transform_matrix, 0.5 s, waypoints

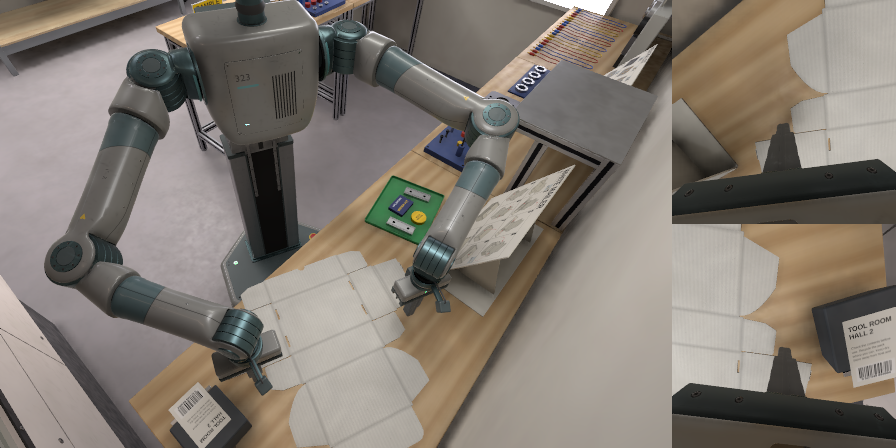R 659 -234 56, -1 0 -100, 1 -100 0, 0. L 657 180 52, 0 0 -100, 1 -100 0, 0. Base. Camera 943 -199 954, -54 28 -79, 40 91 4
right matrix: 1.000 0.008 -0.011 0.659 0.008 -1.000 -0.003 -0.234 -0.011 0.003 -1.000 0.056; gripper: 0.000
left matrix: 1.000 0.006 -0.004 0.657 0.006 -1.000 0.000 0.180 -0.004 0.000 -1.000 0.052; gripper: 0.000
base: 0.000 0.000 0.000

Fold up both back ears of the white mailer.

right matrix: 1.000 0.006 -0.003 0.659 0.006 -1.000 0.000 -0.234 -0.003 0.000 -1.000 0.053
left matrix: 1.000 0.006 -0.002 0.656 0.006 -1.000 -0.001 0.180 -0.002 0.001 -1.000 0.053
